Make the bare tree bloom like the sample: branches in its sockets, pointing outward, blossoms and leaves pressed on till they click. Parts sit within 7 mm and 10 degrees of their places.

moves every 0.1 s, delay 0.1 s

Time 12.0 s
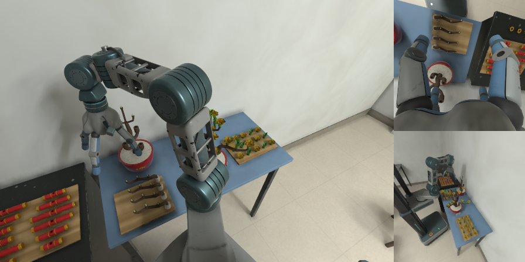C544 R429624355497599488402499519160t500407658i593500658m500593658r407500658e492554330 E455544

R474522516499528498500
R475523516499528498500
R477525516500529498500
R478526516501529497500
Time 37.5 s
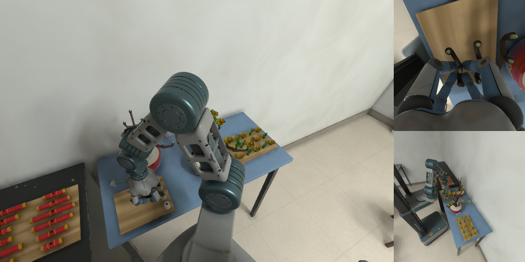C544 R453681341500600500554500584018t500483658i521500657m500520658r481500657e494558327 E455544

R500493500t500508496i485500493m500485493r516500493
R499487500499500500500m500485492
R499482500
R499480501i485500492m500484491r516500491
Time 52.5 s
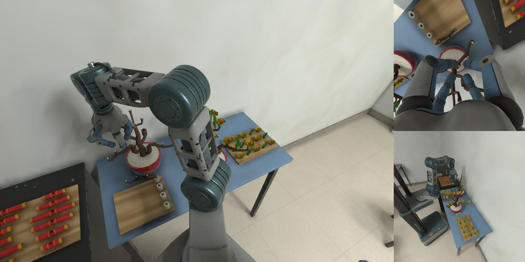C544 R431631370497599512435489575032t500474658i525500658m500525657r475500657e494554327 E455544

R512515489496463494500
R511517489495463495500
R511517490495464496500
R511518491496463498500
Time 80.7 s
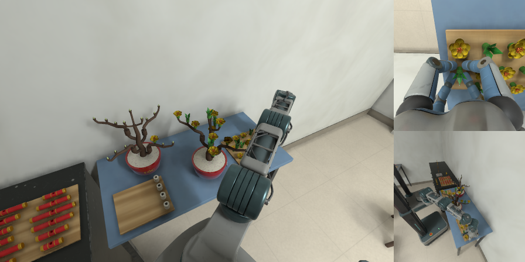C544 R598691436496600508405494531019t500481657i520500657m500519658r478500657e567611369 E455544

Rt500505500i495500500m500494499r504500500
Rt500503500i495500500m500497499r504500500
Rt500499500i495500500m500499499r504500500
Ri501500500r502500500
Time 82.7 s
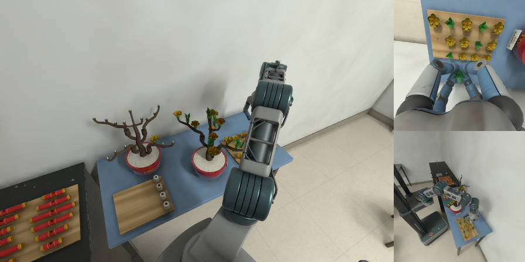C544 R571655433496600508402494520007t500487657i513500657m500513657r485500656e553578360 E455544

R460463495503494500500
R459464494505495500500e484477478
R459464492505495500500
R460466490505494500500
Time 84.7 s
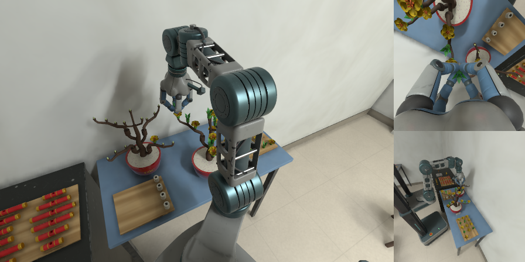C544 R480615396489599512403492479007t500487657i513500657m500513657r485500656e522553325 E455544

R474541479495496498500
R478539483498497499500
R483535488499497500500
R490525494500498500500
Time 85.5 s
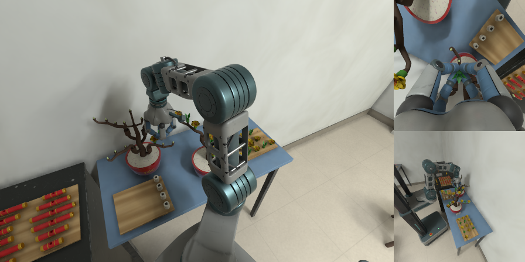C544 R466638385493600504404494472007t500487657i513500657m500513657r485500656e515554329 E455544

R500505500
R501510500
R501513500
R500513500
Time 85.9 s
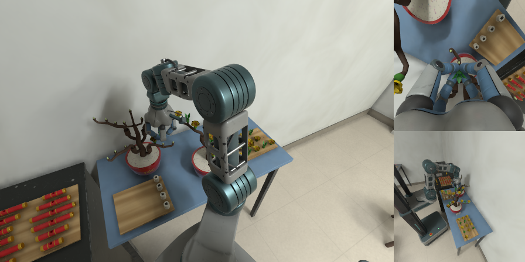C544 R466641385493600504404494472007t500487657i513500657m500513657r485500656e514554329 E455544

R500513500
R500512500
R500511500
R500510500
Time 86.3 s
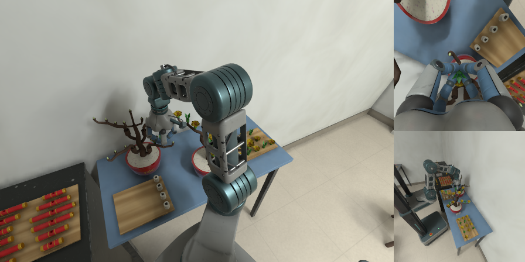C544 R466646385493600504404494472007t500487657i513500657m500513657r485500656e513554330 E455544

R500506500
hold
hold
R500503500
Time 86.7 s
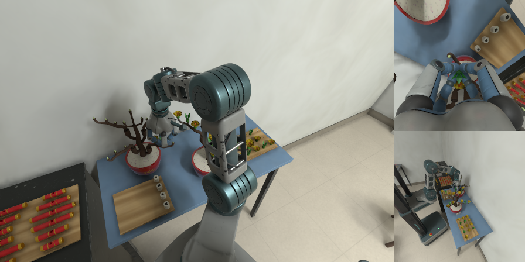C544 R466648385493600504404494472008t500486657i513500657m500514657r485500657e513554331 E455544

R500505500
R499507500
R499508500
hold
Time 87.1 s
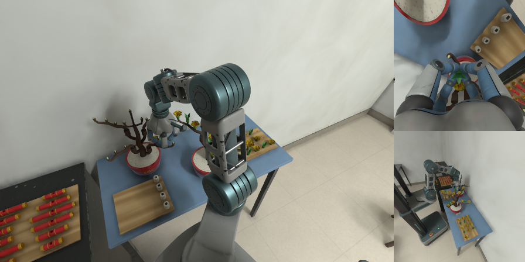C544 R466649385492600504404494472008t500486657i513500657m500513657r485500656e512555332 E455544

R498504501m501488495
R498498501m501489495
R498492501m501488494
R498493500
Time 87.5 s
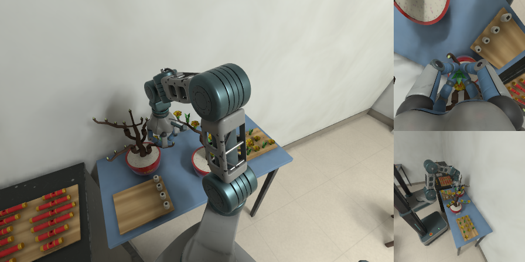C544 R467648385493600504404494472009t500486657i513500657m500514658r485500656e513554331 E455544

Rm501487494
Rm501487494
Rm501487494
R500500500i489499495m501487493
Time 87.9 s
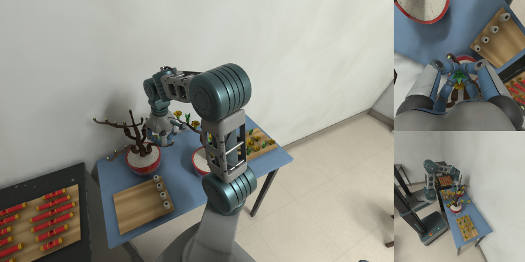C544 R466647385493600504404494472009t500486657i513500657m500514658r485500657e513554331 E455544

R500502500m501487493
R500503500t500506497i492500496m501490495r508500496
R500503500t500502499i497500498m500497498r503500498
Rt500499500i501500500m500501500r499500500
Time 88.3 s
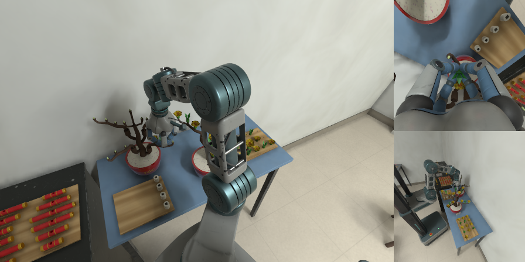C544 R466648385493600504404494472009t500486657i513500657m500514658r485500657e513554331 E455544

Rt500497500i503500500m500503500r497500500
Rt500495500i505500500m500505500r495500500
R500500500
Rm500505500r499500500
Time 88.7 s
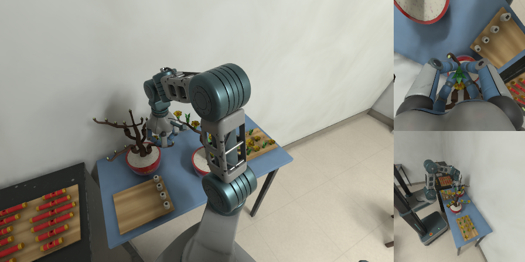C544 R466648385493600504404494472017t500482657i517500657m500518658r481500657e513554331 E455544

Ri502500500m500502500
R500498500r500500501
R500489500
R501477501
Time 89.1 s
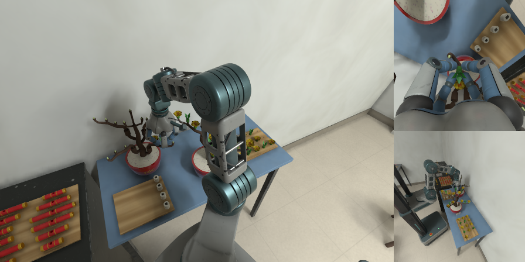C544 R466647385493600504404494472022t500480657i520500657m500521658r480500657e513554331 E455544

R505465502500499500500i501500500
R510458504501497500500t500499500m500501499r499500500
R514453509501495500500i501500500
R517452514502493501500t500498500i502500500e512500497
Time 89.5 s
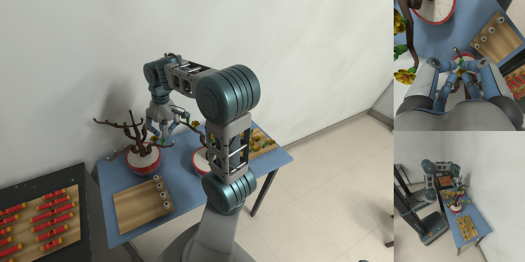C544 R469632387492600505405494469022t500480657i521500657m500521658r479500658e516553327 E455544

R519454519505492502500i501500500m500501500r499500500e514500497
R523458522508491503500i501500500r499500500
R529467527510491502500r499500500
R535479532509491501500t500499500i502500500m500501500r499500500
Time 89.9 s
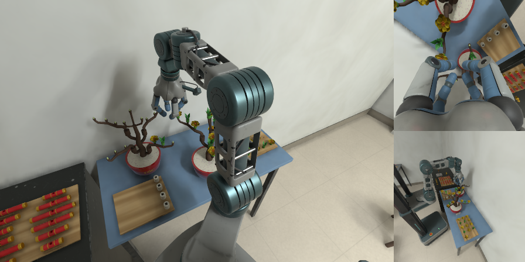C544 R478613395488598513410494458025t500478657i522500657m500522657r478500658e521553325 E455544

R540491534507491499500r499500500
R542500534506491498500t500498500m500502500r498500500
R541507533505490497500
R541511533504490496500i501500500m500502500
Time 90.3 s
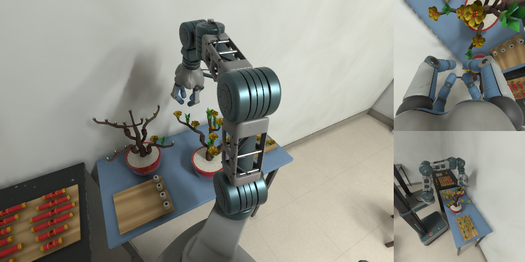C544 R495610409487597520416501445028t500476658i523500657m500523657r477500658e526554327 E455544

R541514533503490496500r499500500
R541517532502490495500t500499500i502500500m500502500r499500500
R541519531502490495500m500501500r499500500
R539520530501490496500t500498500m500501500r498500500
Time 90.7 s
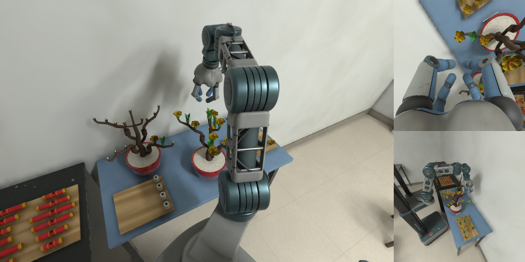C544 R512617423490597522426507433031t500475658i525500657m500525657r475500658e529556336 E455544

R539522528501490496500i501500500
R540525527501490496500i501500500m500501500
R539529524500490496500m500501500e516519525
R537532521498490496500t500499500i502500500m500502500r499500500
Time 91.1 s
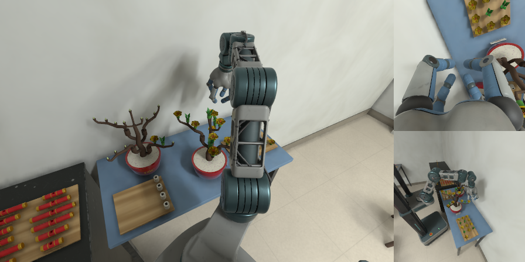C544 R529627434492598521438511423033t500474658i526500657m500526657r474500658e534562348 E455544

R534537516496490497500
R529542509495490498500t500498500r498500500
R522546498496491498500t500499500m500501500
R515548488498491499500t500499500i501500500m500501500
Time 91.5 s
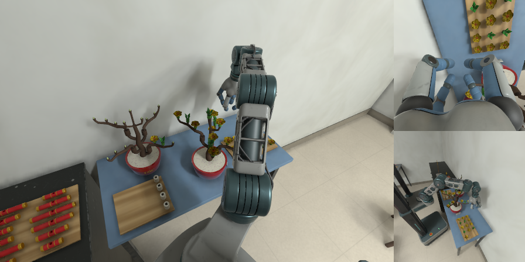C544 R543643439493599513450508414036t500472658i528500657m500527657r472500658e541572359 E455544

R506547479500491499500m500501500
R501547475501492498500t500499500i501500500m500501500r499500500
R499546474502492498500
R498545477501493499500
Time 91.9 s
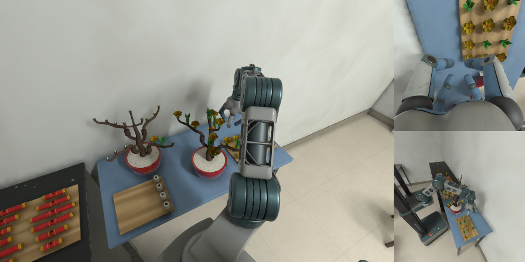C544 R546664431494599512462508408038t500471658i528500657m500528657r471500658e544573357 E455544

R498541484501495500500e505508499
R497533492501497500500e503510503
R498519496e501507504
Re500503502
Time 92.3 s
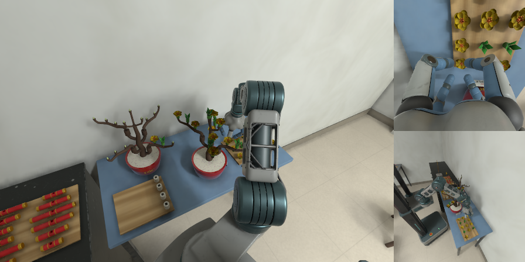C544 R545680425493599512468510406039t500471658i529500657m500529657r471500658e545576356 E455544

R499500500
hold
hold
hold
R500506500
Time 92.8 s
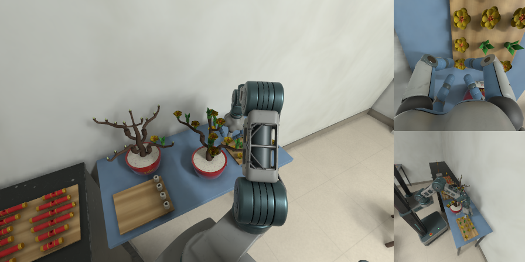C544 R545680425493599513468510406039t500471658i529500657m500529657r471500658e545576356 E455544

R499512500
R499516500
R500516500500499499500
R500514500
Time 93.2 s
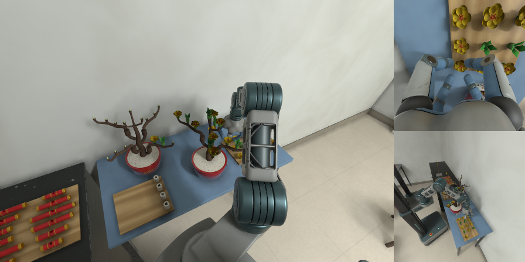C544 R544684425493599512468510406039t500471658i529500657m500529657r471500658e545578358 E455544

R500511500500500500500
R500506500
hold
hold
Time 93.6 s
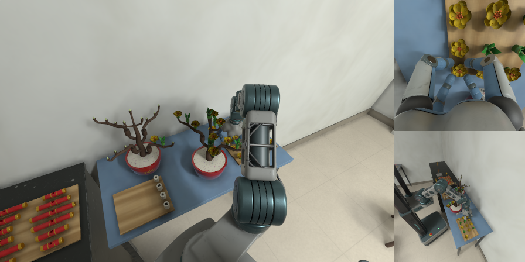C544 R545689425494599512469510406039t500471658i529500657m500529657r471500658e545580360 E455544

Rt500505500i495500500m500495500r506500500
hold
Rt500505500i495500500m500495500r506500500
Rt500501499i499500499m500499499r502500499
Rt500504498i495500497m500494497r506500497
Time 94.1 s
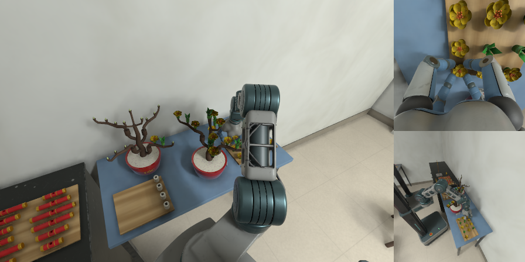C544 R544689425494599512469510406032t500475658i526500658m500526658r475500658e545580360 E455544

Rt500507497i490500496m500490496r511500495
R500499500t500508497i488500495m500488495r513500494
R500493499
R501484499
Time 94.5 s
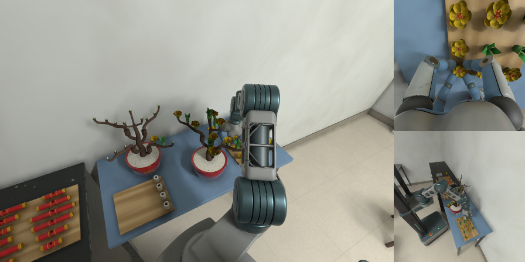C544 R545689425494599512469510406028t500477657i524500657m500524657r477500657e545580360 E455544

R504474497500501500500
R507466495
R509456497500503500500
R510448500499504500500
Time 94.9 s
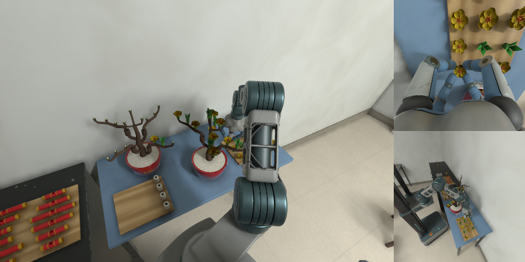C544 R546679424494599513468510406026t500478657i523500656m500523656r478500657e546575355 E455544

R511445503499504500500
R510445503499505500500
R503444502499505500500
R494444499500505500500
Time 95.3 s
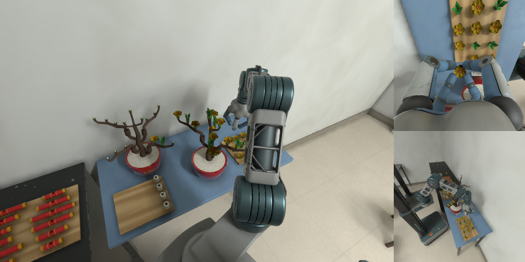C544 R550657424495599513462510408026t500478657i523500656m500523656r478500656e546568348 E455544

R484447496500506500500e492489486
R478449492499506500500e490489486
R471453490501506500500e487487484
R465456488503506500500
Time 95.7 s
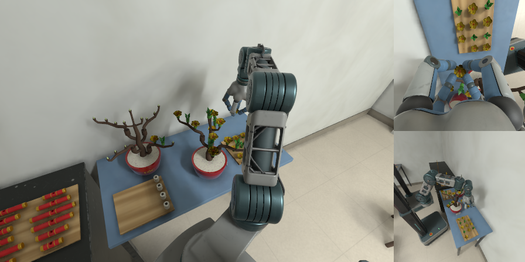C544 R545634422496599513454510412026t500478657i523500656m500523656r478500656e543562342 E455544

R461460485504506501500
R460462485506506502500
R459466484507506502500
R457469482506506503500
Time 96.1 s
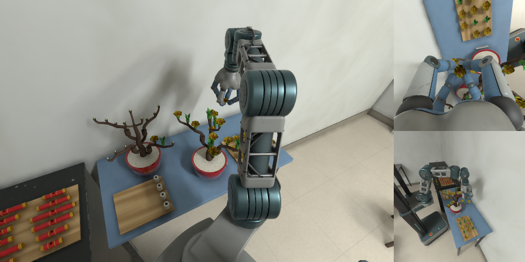C544 R530616417496598521446515417026t500478657i523500656m500523656r478500656e536556332 E455544

R454474479504505503500
R453480478502505504500
R451490475500505503500r510500496
R453500473497506502500
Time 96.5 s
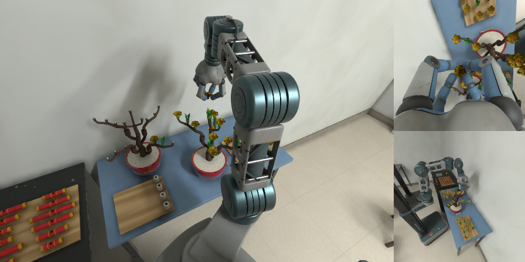C544 R511605409494596528439519423026t500478657i523500656m500523656r478500656e531553321 E455544

R456514472493505500500
R461526472491505498500
R466535473491505497500
R470540474492505496500e491501508
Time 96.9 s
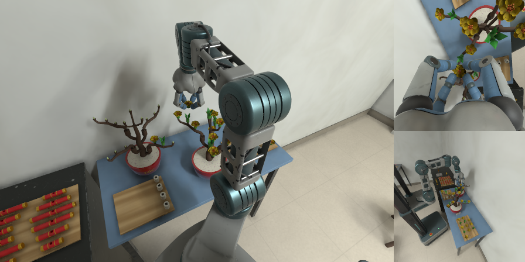C544 R492610397496598521433513427026t500478657i523500656m500523656r478500657e526552319 E455544

R473542476495505497500
R477543479498504499500
R481539485499503501500
R486532491
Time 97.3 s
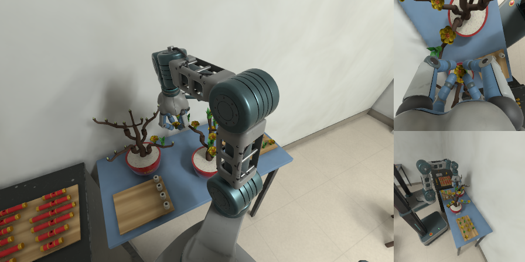C544 R481628387501599514428511431026t500478657i523500656m500523656r478500657e522552321 E455544

R493519497
hold
hold
hold
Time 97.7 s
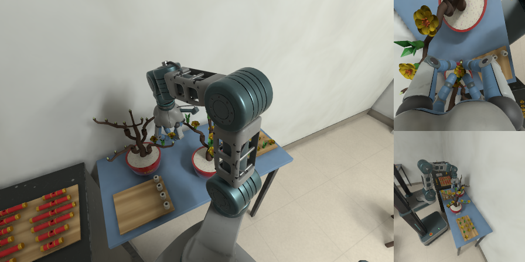C544 R477637385500599514427510432026t500478657i523500656m500523656r478500657e520553322 E455544

hold
R501505500
R501509501
R501512501
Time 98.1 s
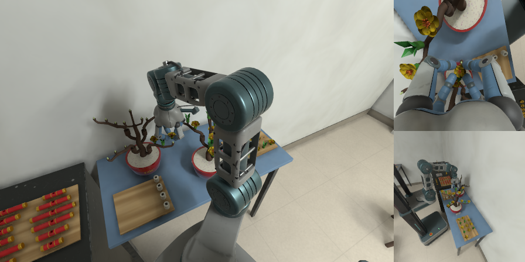C544 R477637385500599514427509432026t500478657i523500656m500523656r478500657e521553323 E455544

R500512500
R500511500
R500509500
R500505500
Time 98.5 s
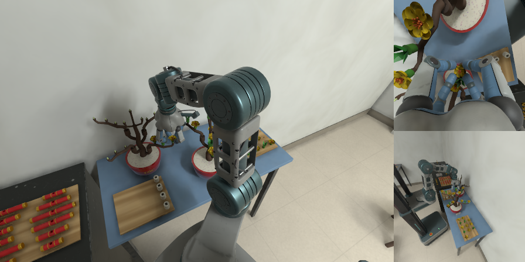C544 R477642385500599513427509432026t500478657i523500656m500523656r478500657e520553324 E455544

Rm501490496r509501496
Rm501489496
Rm501489495
hold
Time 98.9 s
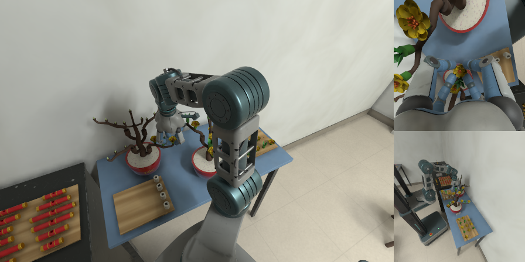C544 R477643385500599514427509432028t500477657i524500657m500524657r477500657e519553324 E455544

R500503500
R500505500m501489495r511501495
R499506500m501489495
R499506500m501489495
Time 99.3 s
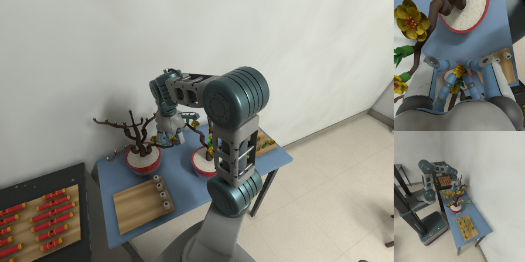C544 R477644385500599514427509432029t500476657i524500657m500524657r476500657e519553324 E455544

R499505500m501489495
R499504500m501489495
R498498500m501489495
R499493500500500499500m501489495
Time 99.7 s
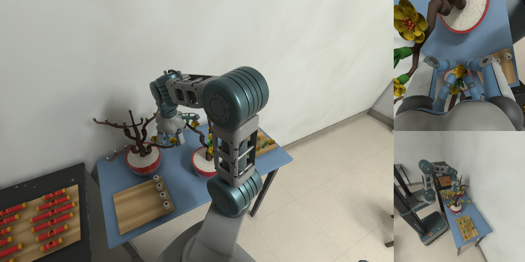C544 R477645385500599514427509433029t500476657i524500657m500524656r477500657e519553325 E455544

R500494500m501489495
R500497500m501488495
Ri488501495m502488495
Rm502489495
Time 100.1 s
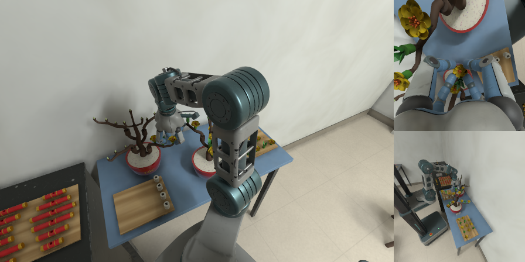C544 R477643385501599514427510433029t500476657i524500657m500524657r476500657e519553324 E455544

Rm502489495
R500501500m502489495
R500503500t500505498i491500497m501491497r508500497
R501503500t500502499i497500499m500497499r503500499
Rt500499500i501500500m500501500r499500500
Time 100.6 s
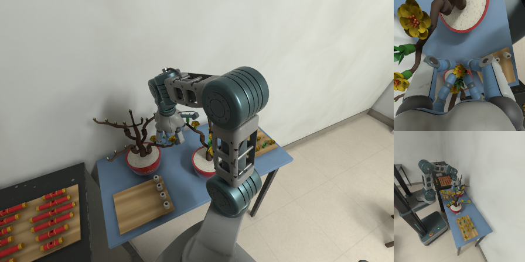C544 R477643385501599514427510433029t500476657i525500657m500524657r476500657e519553324 E455544

Rt500497500i503500500m500503500r497500500
Rt500496500i504500500m500504500r496500500
hold
Rt500498500r497500500
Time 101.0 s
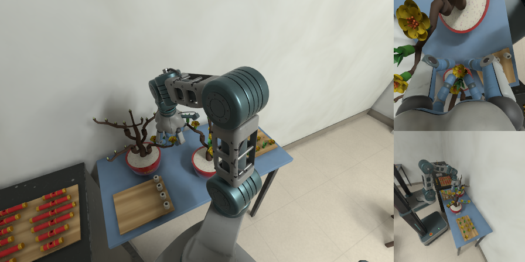C544 R477643385501599514427510433035t500473657i528500657m500527657r473500657e519553324 E455544

Rt500499500
R499498500t500499500i501500500m500501500
R499489500t500499500r499500500
R500477500
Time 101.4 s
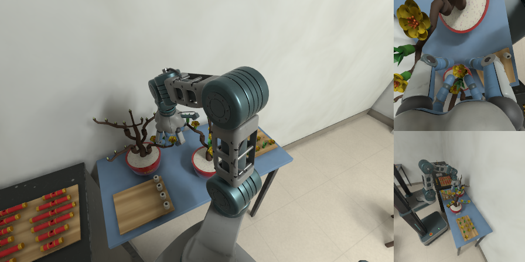C544 R477643385501599514427510433040t500470657i530500657m500529657r471500657e519553324 E455544

R504465501501502502500
R507458504501504503500
R512455513501507504500
R515456522501508505500
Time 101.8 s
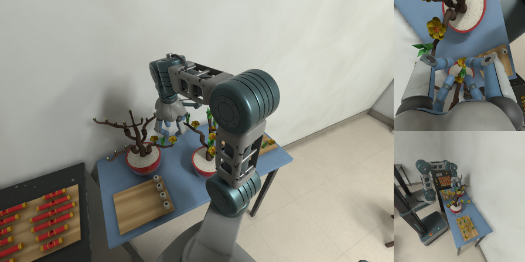C544 R479627387498599515424508436041t500470657i530500657m500530657r470500657e522552320 E455544

R519462531501509506500
R525470536501510506500
R530482541502511504500
R533492543504512503500
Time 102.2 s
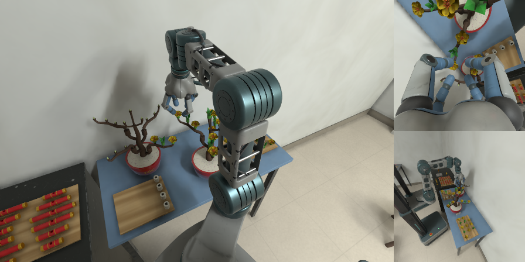C544 R488612400492598518415503447041t500470657i530500657m500530657r470500657e524553322 E455544

R534501542505512503500e507505520
R535506541505512502500t500501500i499500500r501500500e508506520
R535510540504512502500t500501500i499500500r500500501
R534514539505513501500t500500501i499500500r500500501
